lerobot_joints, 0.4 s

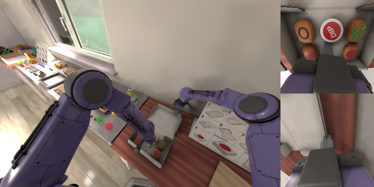R joints 112 18 26 69 -15 -60 -29, 606 -215 53, -1 12 -99, 87 -48 -6, 2. L joints 129 -14 35 113 -50 -24 51, 368 -11 16, 7 -8 -99, -66 -75 1, 0. Torso joints 784. Base. Camera 130 10 666, 73 9 -67, 12 -99 0
{"right_j1.pos": 112.5, "right_j2.pos": 17.5, "right_j3.pos": 25.9, "right_j4.pos": 69.3, "right_j5.pos": -15.1, "right_j6.pos": -60.0, "right_j7.pos": -29.0, "right_grip.pos": 2, "left_j1.pos": 129.3, "left_j2.pos": -14.2, "left_j3.pos": 35.1, "left_j4.pos": 112.5, "left_j5.pos": -50.3, "left_j6.pos": -23.9, "left_j7.pos": 50.8, "left_grip.pos": 0, "t1.pos": 784.0, "forward.pos": 0.0, "left.pos": 0.0, "turn_left.pos": 0.0}

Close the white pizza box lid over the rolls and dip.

{"right_j1.pos": 140.1, "right_j2.pos": 15.8, "right_j3.pos": 22.0, "right_j4.pos": 97.4, "right_j5.pos": -23.7, "right_j6.pos": -51.5, "right_j7.pos": -15.9, "right_grip.pos": 0, "left_j1.pos": 128.0, "left_j2.pos": -15.8, "left_j3.pos": 33.6, "left_j4.pos": 111.6, "left_j5.pos": -51.7, "left_j6.pos": -21.4, "left_j7.pos": 51.2, "left_grip.pos": 0, "t1.pos": 783.1, "forward.pos": 0.0, "left.pos": 0.0, "turn_left.pos": 0.0}
